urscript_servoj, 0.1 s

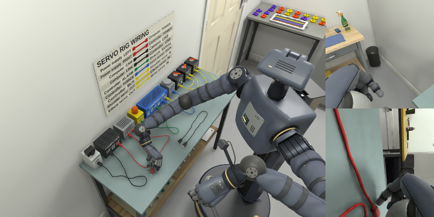R joints 49 20 -47 59 99 -82 -142, 580 -51 14, 36 56 -74, -84 54 0, 11, tips 15 28 125, 15 65 126, 6 44 74, -10 40 66, -22 39 60. L joints 143 72 -117 124 -98 68 -92, 500 261 382, 22 -41 -88, -91 -42 -3, 9, tips 16 -30 124, 15 -64 125, 6 -43 74, -10 -40 66, -22 -39 59. Torso joints 705. Base. Camera 704 581 1172, -18 -66 -73, -96 27 0
servoj([0.8555, 0.3492, -0.8273, 1.0298, 1.7206, -1.4335, -2.4738]) # right
rq_move(226) # right
set_thumb([0.015, 0.028, 0.125]) # right
set_index([0.015, 0.065, 0.126]) # right
set_middle([0.006, 0.044, 0.074]) # right
set_ring([-0.010, 0.040, 0.066]) # right
set_little([-0.022, 0.039, 0.060]) # right
servoj([2.4914, 1.2491, -2.0451, 2.1569, -1.7021, 1.1835, -1.6016]) # left
rq_move(231) # left
set_thumb([0.016, -0.030, 0.124]) # left
set_index([0.015, -0.064, 0.125]) # left
set_middle([0.006, -0.043, 0.074]) # left
set_ring([-0.010, -0.040, 0.066]) # left
set_little([-0.022, -0.039, 0.059]) # left
set_torso([0.705])
set_base([0.000, 0.000, 0.0000])

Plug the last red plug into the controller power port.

rq_move(239) # right
set_thumb([0.015, 0.034, 0.125]) # right
set_index([0.016, 0.059, 0.126]) # right
set_little([-0.021, 0.039, 0.060]) # right
set_little([-0.021, -0.039, 0.060]) # left
set_base([0.000, 0.000, 0.0004])
